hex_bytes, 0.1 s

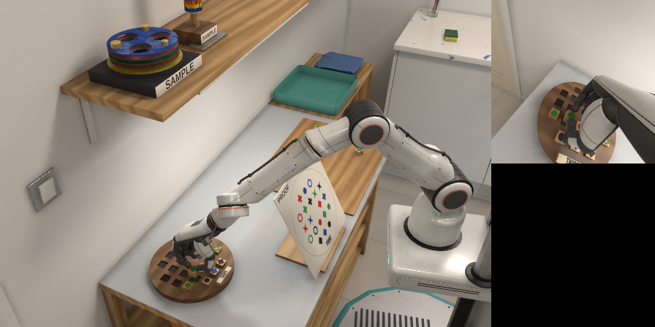R -181 1154 1002, -1 98 -17, -87 8 48, 9, tips 24 43 154, 25 84 157, 9 62 97, -14 58 86, -30 57 78. Base. Camera 1971, -1 60 80, 100 2 0

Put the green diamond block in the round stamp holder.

7FA7FD7FF800800800F48800800800800800800800800800800800800800800800800800800
